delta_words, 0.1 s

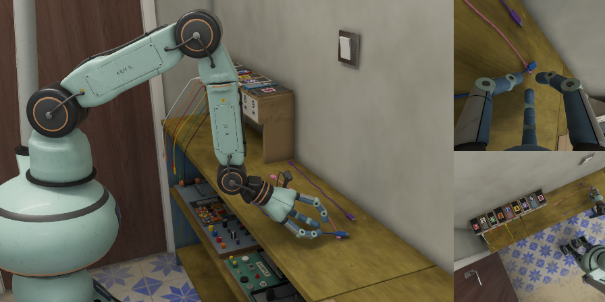R 195 660 1122, 83 55 -4, 23 -42 -88, 25, tips 0 -21 146, 17 10 146, -18 10 147. Base. Camera 1460, -2 37 93, 100 5 0

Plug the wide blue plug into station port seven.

R right 20 down 7 away 5 cw 5 open 1t500500501i500500500m500500500 B500500500
